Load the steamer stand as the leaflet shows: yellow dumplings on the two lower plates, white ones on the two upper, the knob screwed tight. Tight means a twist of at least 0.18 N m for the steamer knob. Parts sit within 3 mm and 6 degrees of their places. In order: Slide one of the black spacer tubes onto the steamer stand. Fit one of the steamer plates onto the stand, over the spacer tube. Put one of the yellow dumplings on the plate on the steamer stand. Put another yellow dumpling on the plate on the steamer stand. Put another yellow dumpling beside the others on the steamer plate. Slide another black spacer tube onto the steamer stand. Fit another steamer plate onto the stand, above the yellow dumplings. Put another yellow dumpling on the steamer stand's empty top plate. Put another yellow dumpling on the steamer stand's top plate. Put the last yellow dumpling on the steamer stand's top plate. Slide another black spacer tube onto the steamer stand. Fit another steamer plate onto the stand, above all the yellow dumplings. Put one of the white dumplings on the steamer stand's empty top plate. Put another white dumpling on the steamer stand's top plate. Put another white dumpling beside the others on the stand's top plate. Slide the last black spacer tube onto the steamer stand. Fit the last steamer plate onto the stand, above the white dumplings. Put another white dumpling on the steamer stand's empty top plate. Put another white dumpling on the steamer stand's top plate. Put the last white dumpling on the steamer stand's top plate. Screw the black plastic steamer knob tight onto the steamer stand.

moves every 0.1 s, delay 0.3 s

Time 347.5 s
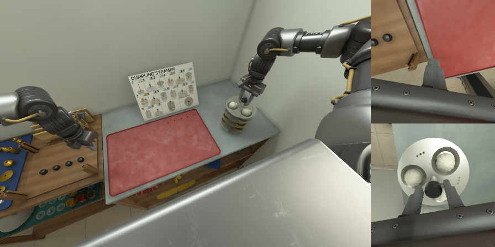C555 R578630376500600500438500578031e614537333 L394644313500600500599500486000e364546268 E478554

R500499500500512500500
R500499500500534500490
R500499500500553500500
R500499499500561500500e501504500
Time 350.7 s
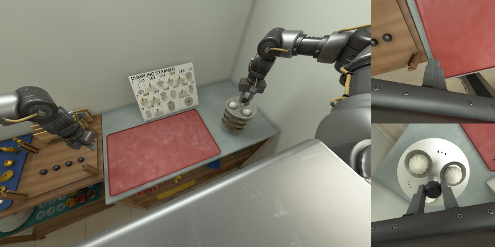C555 R578631376500600500405500532031e616543333 L394644313500600500599500486000e364546268 E478554

hold
R500499500500500500514
R500499500500500500511
hold
hold
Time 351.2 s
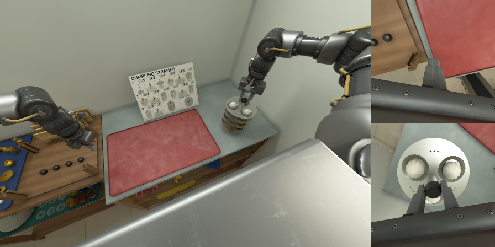C555 R579631376500600500408500540031e616544333 L394644313500600500599500486000e364546268 E478554

R500500500500496500500e498496501
R500500500500477500500e498496501
R500500500500455500500
R500501499500441500500
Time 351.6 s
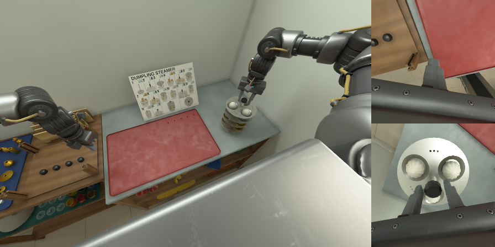C555 R579631376500600500408500539042e616543333 L394644313500600500599500486000e364546268 E478554

R500500499500438500500e499495500
R500500500500437500500
R499499500500437500500e497492501
R499500500500437500500
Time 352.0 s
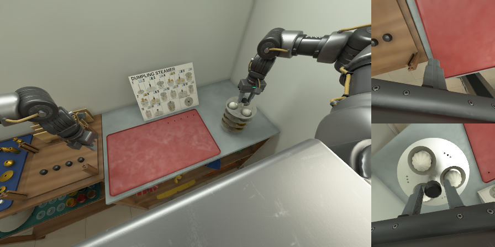C555 R579631376500600500407500464042e616542333 L394644313500600500599500486000e364547268 E478554

R500499500500437500500
R501500499500438500500e500494499
R500500500500437500500
R500500500500437500500
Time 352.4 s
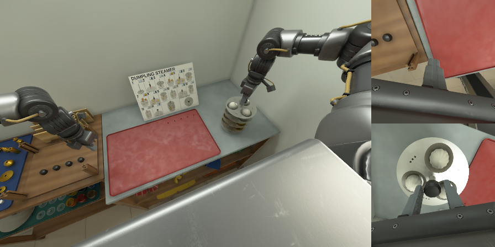C555 R578631376500600500455500411042e615540333 L394644313500600500599500486000e364547268 E478554

R500500500500437500500
R500499500500437500500
R500500500500437500500
R500500500500437501500
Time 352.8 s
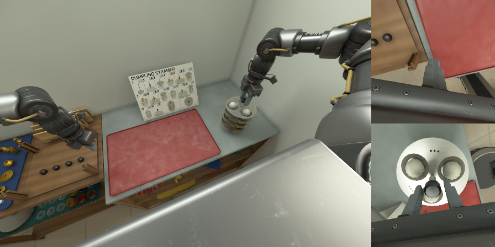C555 R579631376500600500544500410042e614538333 L394644313500600500599500486000e364546268 E478554

R500500499500437501500
R500499499501437500500e502503499
R500499500501437500500
R500500500500437500500
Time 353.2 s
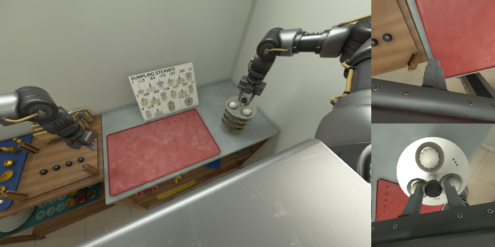C555 R579631376500600499596500471042e614537333 L394644313500600500599500486000e364546268 E478554

R500500500500436500500
R500500500500437500500
R500500500500436500500
R500500500500437500500e501503500
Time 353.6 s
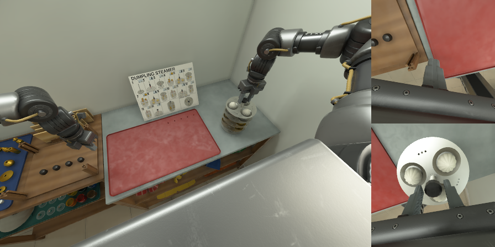C555 R578631376500600500591500542042e614537334 L394644313500600500599500486000e364546268 E478554

R500499500500437501500
R500500499500438501500
R500500500500437500500
R500500500500436500500
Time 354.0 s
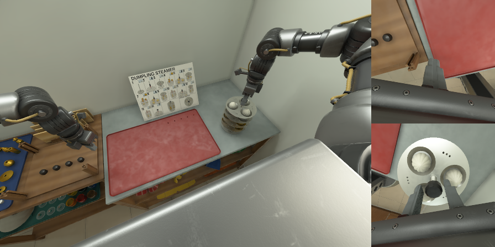C555 R579631376500600500530500595042e615538333 L394644313500600500599500486000e364547268 E478554

R500500500500440500500
R500499500500460500500
R500500499500482500500
hold
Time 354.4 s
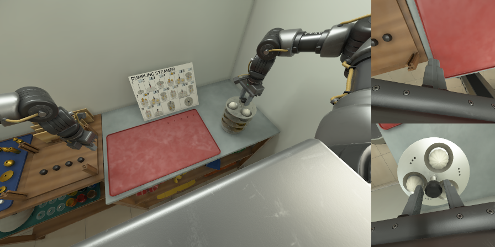C555 R579631376500600500451500587042e614536334 L394644313500600500599500486000e364547268 E478554

hold
hold
R500500500500500500482
hold
hold
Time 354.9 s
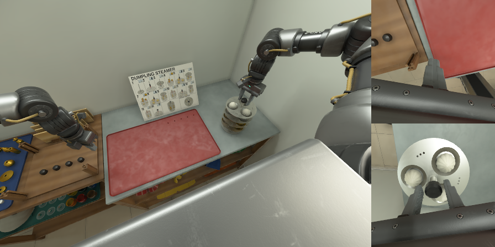C555 R578631376500600500438500578042e614536334 L394644313500600500599500486000e364547268 E478554

hold
R500500500500513500500
R500500500500534500500
R500500500500553500490
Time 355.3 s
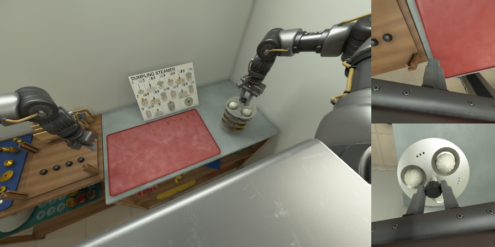C555 R578631376500600500437500578031e614536334 L394644313500600500599500486000e364547268 E478554

R500500500500561500500e502504499
R500500499500564500500
R500500499500564500500
R500500499500563500500
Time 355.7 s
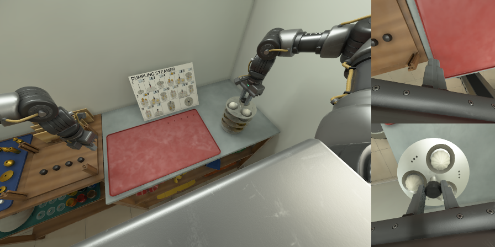C555 R578631376500600500489500599031e615538333 L394644313500600500599500486000e364546268 E478554

R500500499500563500500
R500500498499563500500e501504500
R500500498499563500500
R500500498499563500500
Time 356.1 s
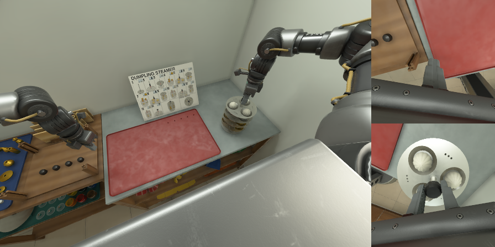C555 R578630376500600500558500581030e615540333 L394644313500600500599500486000e364546268 E478554

R500500498499563500500
R500500498499563500500
R499500498499563500500e501503500
R499500498499563500500e499500501
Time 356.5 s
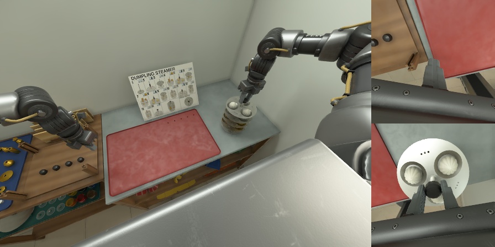C555 R579631377500600501600500502030e616542333 L394644313500600500599500486000e364546268 E478554

R499500498499563500500e498495501
R499500498499563501500
R498500498499563501500
R498500498499563501500e502503499
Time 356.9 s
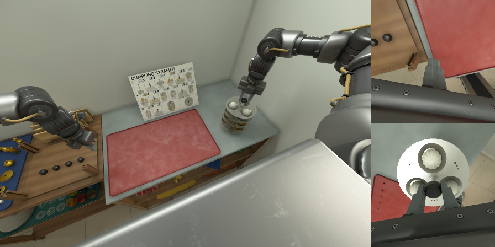C555 R579631377500600501576500435030e616543333 L394644313500600500599500486000e364546268 E478554

R498500499500563501500e498497501
R498500499500563501500
R498500499500563501500
R498500499500563501500e500503500
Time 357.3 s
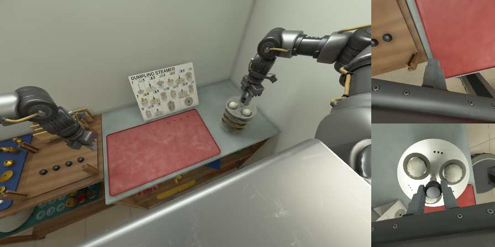C555 R579631376500600500504500400030e616542333 L394644313500600500599500486000e364546268 E478554

R498500500500563501500e499496500
R498500500500562501500
R499500500500563501500
R499500500500563501500e502504499
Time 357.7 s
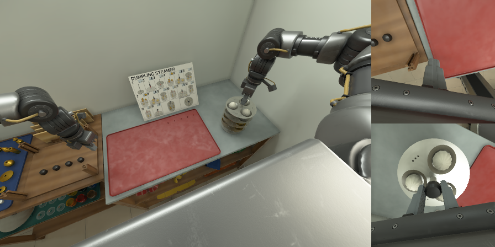C555 R579631376501600500429500430030e616543333 L394644313500600500599500486000e364547268 E478554

R499500500500563500500
R499500500500551500500
R500500500500529500500
hold
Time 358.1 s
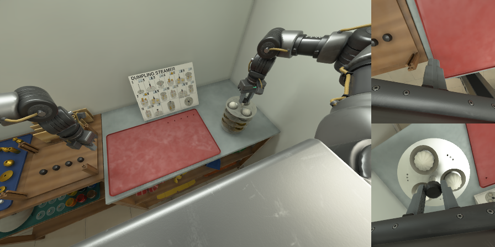C555 R579631376500600500401500515030e616543333 L394644313500600500599500486000e364546268 E478554

hold
hold
R500500500500500500514
R500500500500500500512
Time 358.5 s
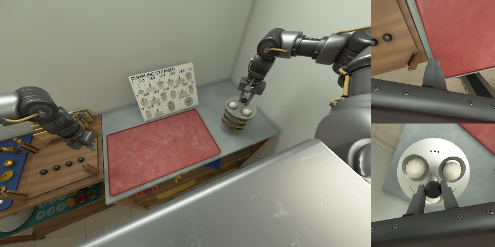C555 R579631376500600500408500539030e616544333 L394644313500600500599500486000e364547268 E478554

hold
hold
R500499500500496500500
R500499500500478500500
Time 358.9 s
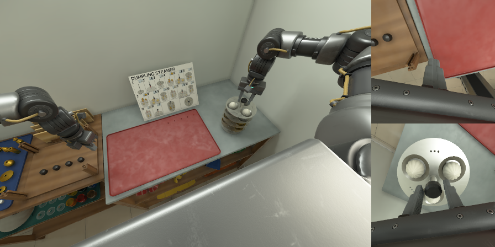C555 R579631376500600500408500539042e616544333 L394644313500600500599500486000e364546268 E478554

R500499500500458500500e499494500
R500500500500445500500
R500500500500443500500
R499500500500443500500
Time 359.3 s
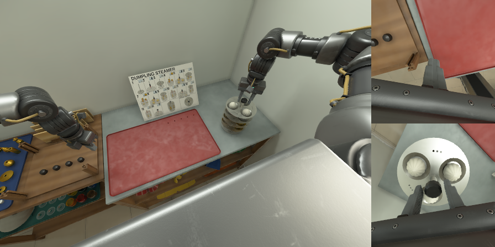C555 R579631376500600500400500505042e616543333 L394644313500600500599500486000e364546268 E478554

R500500500500441500500e498495501
R500500500500442500500
R500500499500442501500
R500500499500442501500e500494499
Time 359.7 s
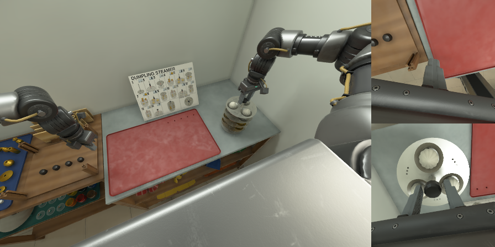C555 R578631376500600500418500442042e616542333 L394644313500600500599500486000e364546268 E478554

R500499500500442500500
R500499500501442500500
R500500500501442500500
R500500500500442500500e499494500
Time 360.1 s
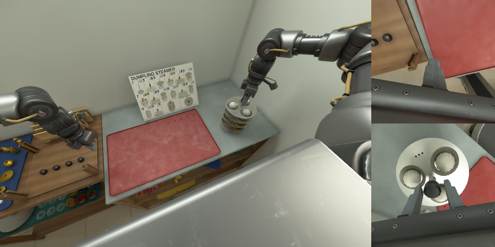C555 R578631376500600500481500402042e615539333 L394644313500600500599500486000e364546268 E478554

R500500500500442500500
R500499500500442500500
R500500499500442500500e500501500
R500500500500442500500
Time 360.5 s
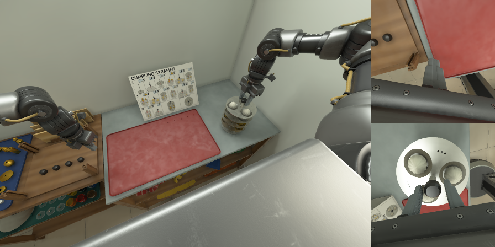C555 R578631376500600500562500422042e614538334 L394644313500600500599500486000e364546268 E478554

R500500500500442500500
R500499500501442500500
R500500500501445500500e502502499
R500500499500463500500
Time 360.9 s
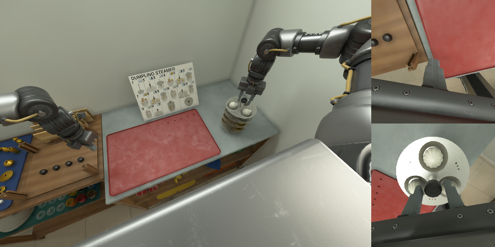C555 R579631376500600500597500477042e614538334 L394644313500600500599500486000e364546268 E478554

R500500499500483500500
hold
hold
R500500500500500500481
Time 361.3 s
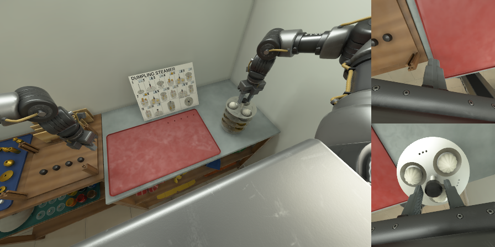C555 R578631376500600500596500528042e615538333 L394644313500600500599500486000e364546268 E478554

hold
hold
hold
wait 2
R499500500500504500500
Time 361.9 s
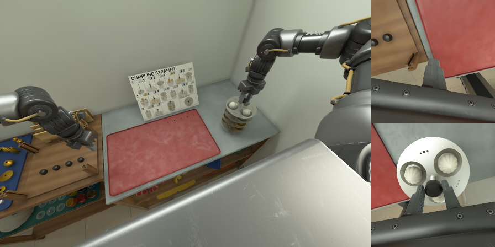C555 R579631376500600500596500529031e615538333 L394644313500600500599500486000e364546268 E478554

R499500500500522500490
R499500500500542500500
R499500500500555500500
R499500500500558500500
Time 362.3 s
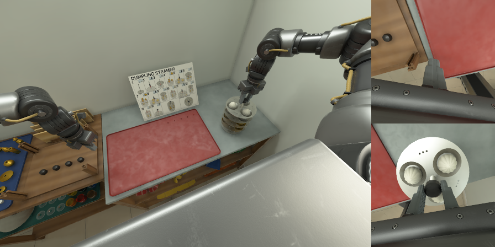C555 R579631376500600500599500513031e615538333 L394644313500600500599500486000e364546268 E478554

R500500500500560500500e501504500
R500500500500560500500
R500500500500559500500
R500500500500559500500
